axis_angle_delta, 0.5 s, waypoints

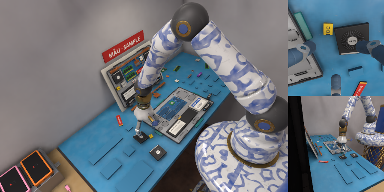R 490 102 50, 6 7 -100, 72 69 9, 69, tips 0 -42 147, 37 21 147, -37 21 147. Base. Camera 40 474 775, 56 -49 -67, -73 -67 -12

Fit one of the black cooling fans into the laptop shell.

position: -0.4 3.3 -0.1; rotation: 0.12 -0.05 0.99 32.7; gripper: 6.9; thumb: 0.0 0.0 0.0; index: 0.0 0.0 0.0; middle: 0.0 0.0 0.0
base: 0.0 0.0 0.0
